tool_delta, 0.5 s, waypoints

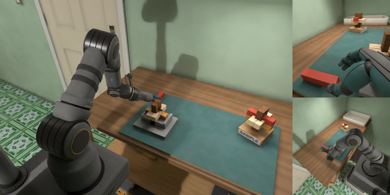R 11 584 811, 38 66 65, 86 0 -51, 46, tips 13 10 104, 18 69 105, 3 69 106. Base. Camera 1462, -2 58 81, 100 4 0

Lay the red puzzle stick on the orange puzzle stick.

R496501508502500499493t500505500i500495500m500494500 B500500500
